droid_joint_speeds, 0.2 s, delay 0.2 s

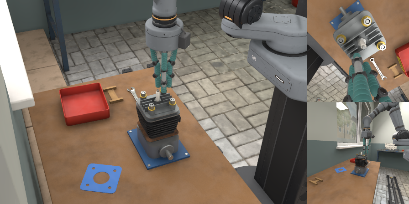R joints 35 -49 14 118 -15 56 -98, 478 -13 199, 0 0 -100, 99 14 0, 21. Torso joints 777. Base. Camera 863 844 852, -30 -74 -61, -92 38 0

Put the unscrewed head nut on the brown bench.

[-0.02, 0.06, -0.01, 0.00, 0.03, 0.01, 1.97, 0.84, -0.002, 0.000, 0.000, 0.00]
